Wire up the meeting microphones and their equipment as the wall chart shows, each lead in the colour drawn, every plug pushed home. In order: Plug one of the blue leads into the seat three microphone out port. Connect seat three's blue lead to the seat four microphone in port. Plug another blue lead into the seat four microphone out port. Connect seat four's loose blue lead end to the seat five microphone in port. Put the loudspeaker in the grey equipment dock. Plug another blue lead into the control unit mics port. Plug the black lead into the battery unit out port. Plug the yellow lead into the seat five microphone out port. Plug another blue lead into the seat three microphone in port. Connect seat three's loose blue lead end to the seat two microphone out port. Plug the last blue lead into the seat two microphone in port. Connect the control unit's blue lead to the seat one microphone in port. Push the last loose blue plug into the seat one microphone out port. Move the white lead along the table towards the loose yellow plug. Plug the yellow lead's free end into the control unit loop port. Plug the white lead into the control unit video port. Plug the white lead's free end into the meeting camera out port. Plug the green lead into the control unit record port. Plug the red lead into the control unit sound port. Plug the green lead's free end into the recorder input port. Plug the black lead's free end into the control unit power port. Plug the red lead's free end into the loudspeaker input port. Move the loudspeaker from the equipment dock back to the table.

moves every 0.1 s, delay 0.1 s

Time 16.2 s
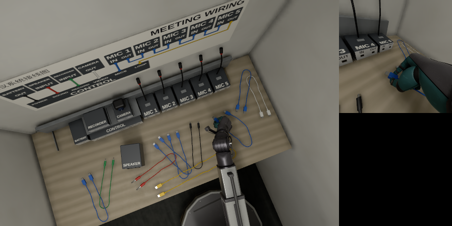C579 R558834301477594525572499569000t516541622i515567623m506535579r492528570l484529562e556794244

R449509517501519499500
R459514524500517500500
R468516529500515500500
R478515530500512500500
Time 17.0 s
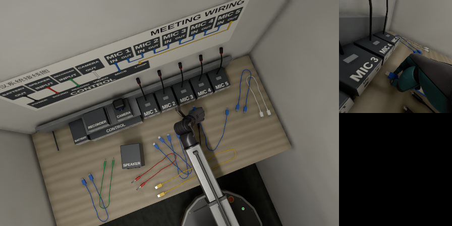C579 R533842318489594532592497539000t516541622i515567623m506535579r492528570l484529562e525800267

R500500503500500500500
R500500500
R500500500
hold
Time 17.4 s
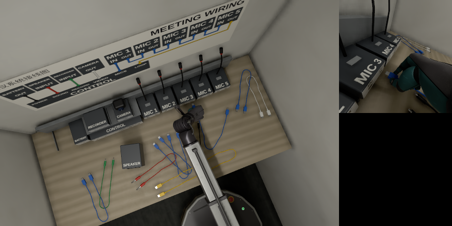C579 R532843319489594533592497539000t516541622i515567623m506535579r492528570l484529562e525801267

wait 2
R500500501
R499500502500501500500
R499500504499502499500
R498501505
R498501505499502500500
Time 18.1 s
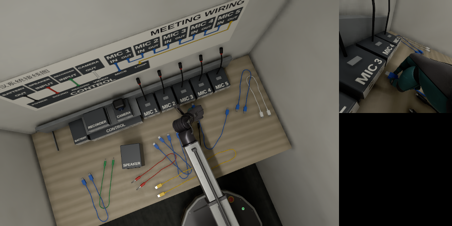C579 R532843320491594532593497537000t516541622i515567623m506535579r492528570l484529562e524801269

R498500504
R499500505
R499500504
R499500504
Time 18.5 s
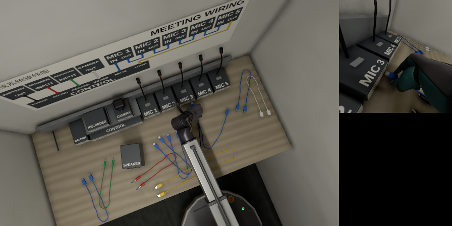C579 R531843322491594532593497536000t516541622i515567623m506535579r492528570l484529562e523800271

R499500504
R500500504
R500500503
R499500503
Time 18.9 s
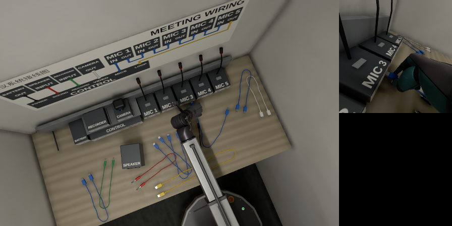C579 R531843323491594532593497536000t516541622i515567623m506535579r492528570l484529562e522800273

R499500503
R499500504500501500500
hold
R499501503500501500500
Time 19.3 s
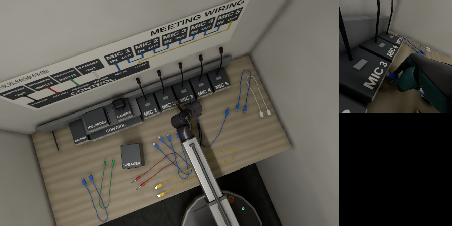C579 R530843324491594532594497535000t515542622i515567623m506535579r492528570l484529562e521800274

hold
hold
hold
R500500502
R499500503500501500500
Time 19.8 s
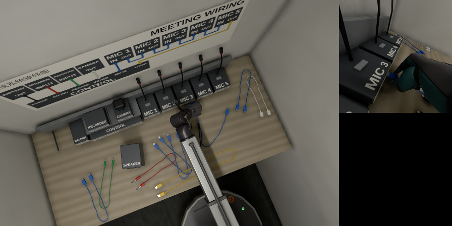C579 R530843325491594532594497534000t515542622i515567623m506535579r492528570l484529562e521800274

R499501504
R499501505500501500500
R499501505
R498501506500501500500
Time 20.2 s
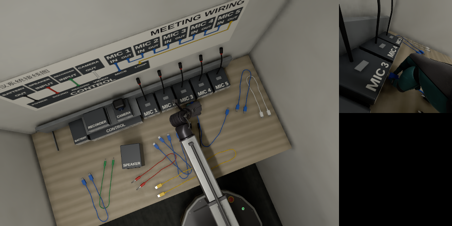C579 R530843325492594532594497533000t513542622i515567623m506535579r492528570l484529562e520800275

R498501506
R498501506
R498501506500501500500
R497502506
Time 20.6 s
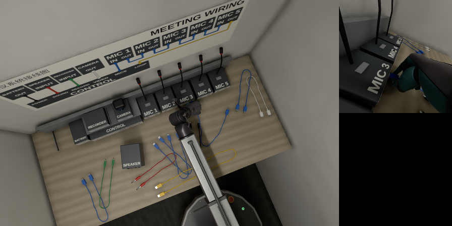C579 R530843326493595532595497532000t512542621i515567623m506535579r492528570l484529562e519800277

R497502506
R498501507501500500500
R498501507
R498501506500500500500
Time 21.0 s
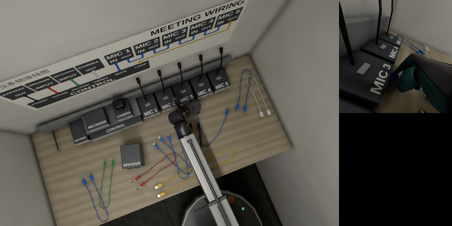C579 R529843327493594532595497530000t511542621i515567623m506535579r492528570l484529562e519800278

hold
hold
R499501504t507523489i504475493r500500498l500500502
R499501502t502508497i501492499r500500499l500500501
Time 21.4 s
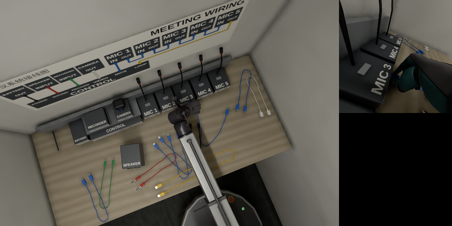C579 R529843327493595532596497529000t510542621i515567623m506535579r492528570l484529562e518800278

R500501502t500499500i500501500m500499500r499500500l501500500
R500501502m500500499r499500500l501500500
R500501501t500499500m500500499r500500499
R500500499i500501500m500501500r500500499
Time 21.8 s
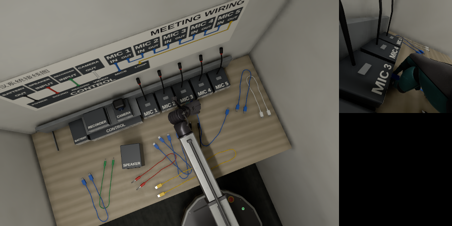C579 R529843328493594532595497530000t510540622i515569623m506535578r492528570l483529562e519800278

R500494497t500498500i500503500m500500501
R501488496t501491500i500507500m500500502r500501502l500501502
R502483494t502487500i500508499m500500502r499502504l499501504
R502482494t503488500i500505499m500501503r499502505
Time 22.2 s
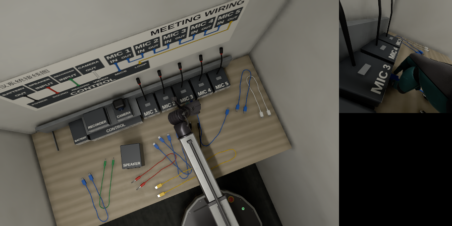C579 R529841327493594532595497530001t511537622i515572623m506536579r492529571l483529562e519798277

R501487496t503492500i500500499r499502504l499502505
Ri500497500m500501502r500501503l500502504
Rm500500502r500501503l500502504
Ri500497500
